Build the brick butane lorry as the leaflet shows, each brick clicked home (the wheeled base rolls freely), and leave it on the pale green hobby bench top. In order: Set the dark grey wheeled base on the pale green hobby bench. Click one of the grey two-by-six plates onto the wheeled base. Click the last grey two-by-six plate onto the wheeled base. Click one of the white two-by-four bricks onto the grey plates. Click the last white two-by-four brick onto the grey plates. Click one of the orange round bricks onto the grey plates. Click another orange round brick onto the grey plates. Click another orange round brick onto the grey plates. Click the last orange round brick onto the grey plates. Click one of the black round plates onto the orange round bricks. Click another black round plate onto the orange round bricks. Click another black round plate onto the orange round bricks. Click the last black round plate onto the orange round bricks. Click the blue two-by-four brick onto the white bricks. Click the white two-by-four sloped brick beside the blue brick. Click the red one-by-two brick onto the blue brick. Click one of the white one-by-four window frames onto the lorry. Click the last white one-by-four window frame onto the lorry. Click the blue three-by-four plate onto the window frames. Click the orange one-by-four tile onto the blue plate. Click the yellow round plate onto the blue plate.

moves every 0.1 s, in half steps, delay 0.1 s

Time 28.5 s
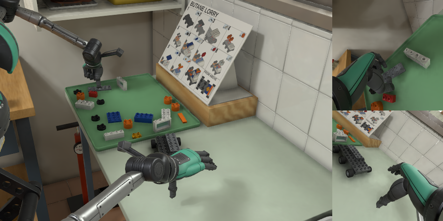C529 R520654431522592531569462562096t515488623i521606624m504606625r487607622l472604602e444612332 L437666589500600499523499403018t517476606i517430608m506457574r490460566l478461560e367577562

hold
hold
L502506499
L502512499
L502510499
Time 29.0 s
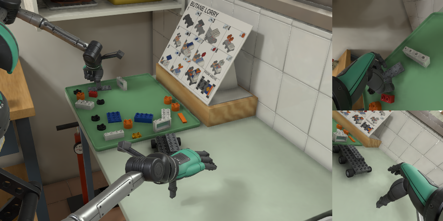C529 R520654431522592532569462562096t515488623i521606624m504606625r487607622l472604602e444612332 L437666589500600500523500403018t517476606i517430608m506457574r490460566l478461560e367578562

L500504500500498500500
hold
hold
Lt500497500i500503500
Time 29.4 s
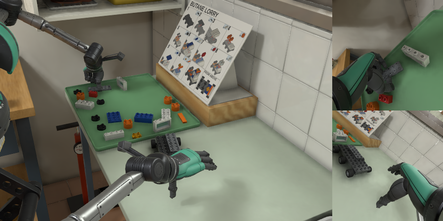C529 R520654431522592532569462562096t515488623i521606624m504606625r487607622l472604602e444612332 L437668589500600500524500403018t517476606i517430608m506457574r490460566l478461560e368579562

L500500500t501495500i501505500
Li501505500
Li501505500
L500500500t500498500i500505500
Li500505500
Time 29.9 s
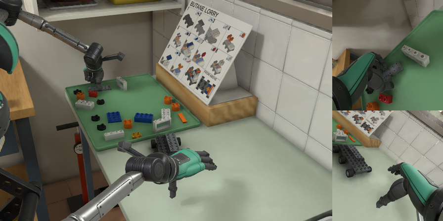C529 R520654431522592532569462562096t515488623i521606624m504606625r487607622l472604602e444612332 L437668589500600500524500403010t518471606i518437608m506457574r490460566l478461560e368579562

Lt500498500i500505500
Lt500500499i500502499
Lt501497498i501503497m500500498r500500497l501500498
Lm500500497
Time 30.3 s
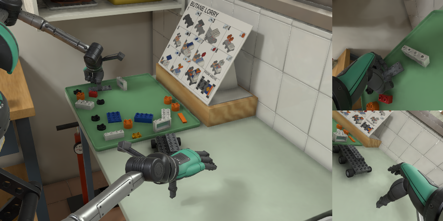C529 R520654431522592532569462562096t515488623i521606624m504606625r487607622l472604602e444612332 L437668589500600500524500403008t517471607i518439609m506457574r490460566l478461560e368579562

L500496500t500496499i501505498m500500497r500500497l501500497
L502478496500502500500m500500497r500500497l501500497
L507460489500506500500m500500497r500500497
L524458462500518500500m500500497r500500497l500500498
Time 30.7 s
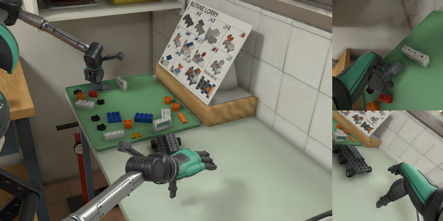C529 R520654431522592531569462562096t515488623i521606624m504606625r487607622l472604602e444612332 L437667589500600500524500403008t518470607i518438608m506457570r490460563l479461556e368578562

L541466432500530500500m500500497r500500497l500499498
L551478414500536500500
L555486409500540500500m500499497r500499498l500499498
L558492405500542500500
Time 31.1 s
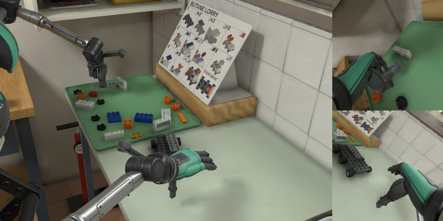C529 R520654431522592531569462562096t515488623i521606624m504606625r487607622l472604602e444612332 L446659575500600500502500400008t518470607i518439609m507456566r490460559l479460554e368580563

L557494403499542498500
L557494403497542499500t500496497r500499499l500499499
L557494403498542501500
L558494405500542500500
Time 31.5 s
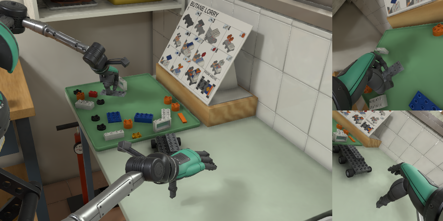C529 R520654431522592531569462562096t515488623i521606624m504606625r487607622l472604602e444612332 L456658557500600500475500403008t518470607i518439609m507455564r490459558l478459552e372589564

L558494405499540498500
L557494403499540498500
L557494403500542500500
L557494403500542500500e561560473
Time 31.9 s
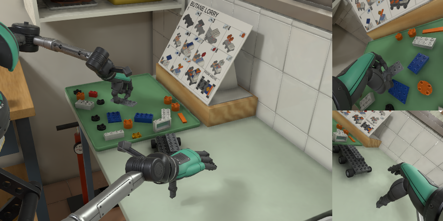C529 R520654431522592531569462562096t515488623i521606624m504606625r487607622l472604602e444612332 L470656535500600500444500417008t518469607i518438609m507455564r490458557l478459552e385611560

L557494403500542500500
L558494405499542498500
L557494403499542498500
L557494403499542498500
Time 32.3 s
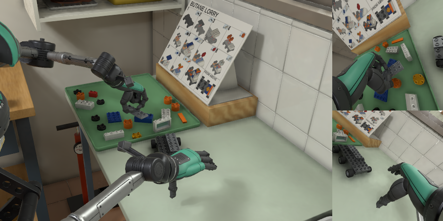C529 R520654431522592531569462562096t515488623i521606624m504606625r487607622l472604602e444612332 L482655515500600500422500437008t518469607i518438609m507455564r490458557l478459552e399621553

L557494403499542498500
L556494406500542500500
L556494406500540500500e562510456
L552500411497538499500e556506457
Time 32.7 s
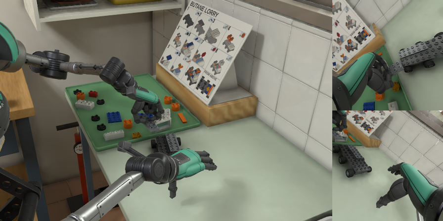C529 R520654431522592531569462562096t515488623i521606624m504606625r487607622l472604602e444612332 L494654495499600501407500464008t518469607i518438609m507455564r490458557l478459552e413626543

L545506424497534499500e545506462
L529520450499524498500
L515526475499512498500
L503524493
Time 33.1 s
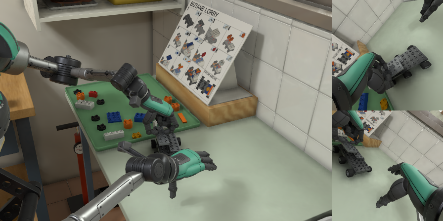C529 R521654431522592532569462562096t515488623i521606624m504606625r487607622l472604602e444612332 L502656481500600500401500484008t518469607i518438609m507455564r490458557l478459552e419627537

L500514500t499497498r499499500
hold
hold
hold
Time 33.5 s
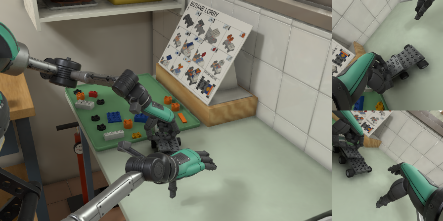C529 R520654431522592532569462562096t515488623i521606624m504606625r487607622l472604602e444612332 L503659481500600500401500485008t518469607i518438609m507455564r490458557l478459552e419628537

L498500501500502496500
L498502501500504493500
L498504501501504495500
L501504502
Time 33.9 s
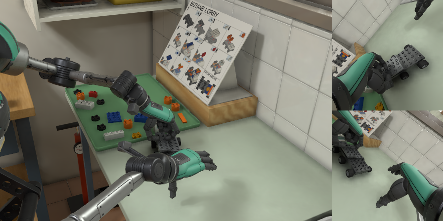C529 R520654431522592532569462562096t515488623i521606624m504606625r487607622l472604602e444612332 L502659481503600500401503487008t518469607i518438609m507455564r490458557l478459552e417628538

L503504501
L502504499
L500504500
L500504500
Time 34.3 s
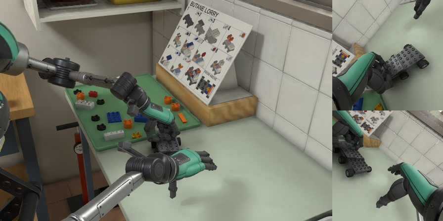C529 R520654431522592532569462562096t515488623i521606624m504606625r487607622l472604602e444612332 L503660481503600500401503487008t518469607i518438609m507455564r490458557l478459552e417628538

hold
hold
hold
L498516501500500496500i501507496r500500499
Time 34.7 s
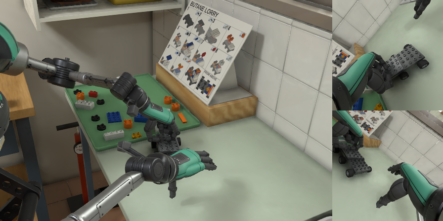C529 R520654431522592532569462562096t515488623i521606624m504606625r487607622l472604602e444612332 L503660481503600500401504487008t518469607i518438609m507455564r490458557l478459552e417629538

L498530501500500493500m500500499
L499538503502498492500r500499499
L499544503503498493500t500497499i501507498r500499499l500500499
L500542504
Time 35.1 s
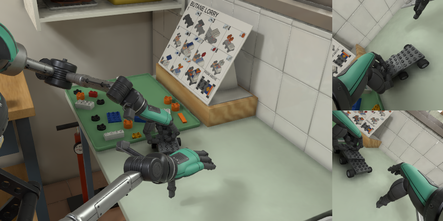C529 R520654431522592532569462562096t515488623i521606624m504606625r487607622l472604602e444612332 L503661481512599501402512487008t518469605i518437607m507455564r490457557l478459551e415630538

L500540504501500502500
hold
L501536506
L501526506501500509500
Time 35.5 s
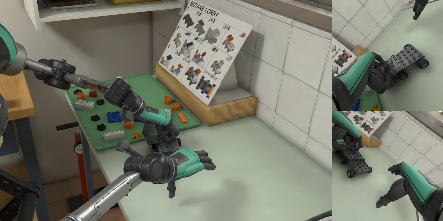C529 R520654431522592532569462562096t515488623i521606624m504606625r487607622l472604602e444612332 L503661481513599501402513487008t518469604i518437607m507455564r490457556l478459551e414630539

L503516505501500513500
L504506502499498514500
L501500502500498512500
L501500502500500507500
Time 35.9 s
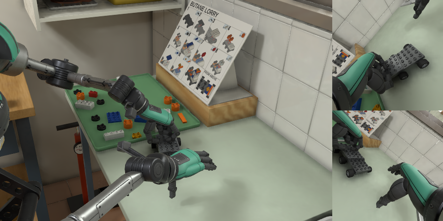C529 R520654431522592532569462562096t515488623i521606624m504606625r487607622l472604602e444612332 L503661481505600500401505487008t518470607i518438608m507455564r490457556l478459551e417629538

hold
hold
hold
hold
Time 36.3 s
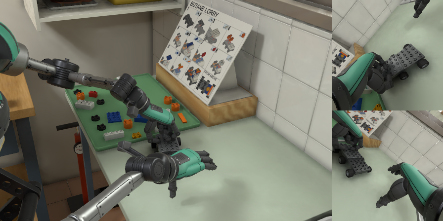C529 R520654431522592532569462562096t515488623i521606624m504606625r487607622l472604602e444612332 L503661481504600500401504487008t518470607i518439608m507455564r490457556l478459551e417629538

L500500500i501504499m500500499
L500498500500500500500t500499499i500502499m500500499
Lt500501500i500499500m500500501
L500496500t500502500m500500501
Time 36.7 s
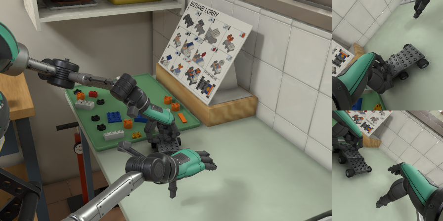C529 R520654431522592532569462562096t515488623i521606624m504606625r487607622l472604602e444612332 L503661481504600500401504487008t518470607i518439608m507455563r490457556l478459551e417629538

L500488500t500503500i500498500
L500478500t499504500i499495500m500500502r500501502l500501501
L500474500t499504500i499493500m500501505r500502503l500501503
L500476500t499503499m500500506r500503504
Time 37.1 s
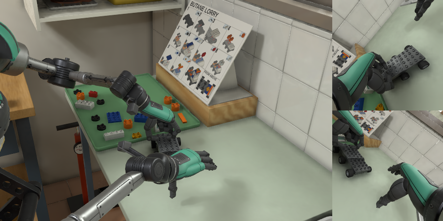C529 R520654431522592532569462562096t515488623i521606624m504606625r487607622l472604602e444612332 L503658481504600500401504487014t517474607i517435608m507456565r490458557l478459551e417629538

L500486500m500500506r500501506l501501506
Lm500500505r500500504l501500504
Lm500501504r500500503
Lr500500502l500500502
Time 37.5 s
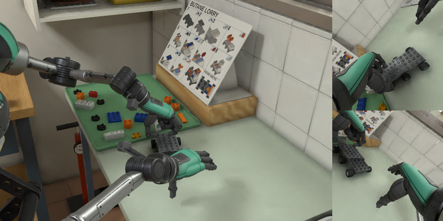C529 R520654431522592532569462562096t515488623i521606624m504606625r487607622l472604602e444612332 L503655481504600500401504487018t517476606i517431608m507456573r490459563l478460557e418628538

Lr500500502
Lr500500502
Lt500500501i500499502m500500501
Lt501505509i500491510m499499512
Lt502518517i501478517m498490532
Lt499530516i504470514m499462547
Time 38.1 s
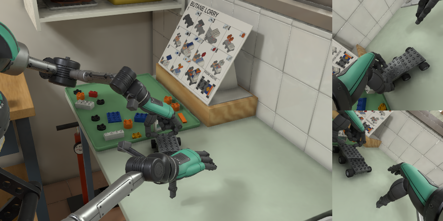C529 R520654431522592532569462562096t515488623i521606624m504606625r487607622l472604602e444612332 L503655481504600500401504487023t517479612i517425615m506457581r490460566l478460559e418628538

Lt498530507i506475505m501440537l501500501
Lt498518500i506488499m502455518
Lt498508498i504496499m501474502
Lt499503499m500489500
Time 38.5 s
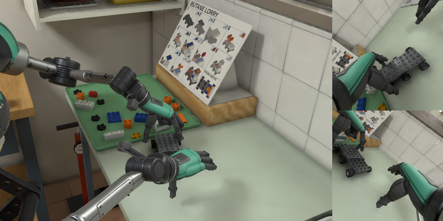C529 R520654431522592532569462562096t515488623i521606624m504606625r487607622l472604602e444612332 L503655481504600500401504487093t516509624i522398625m506405626r490460566l479460559e418628538

hold
L495494499t500491501i500505500m500505500e502492503
L486480497499500503500i500505501m500504500
L475474494500500507500i500506500m500504499
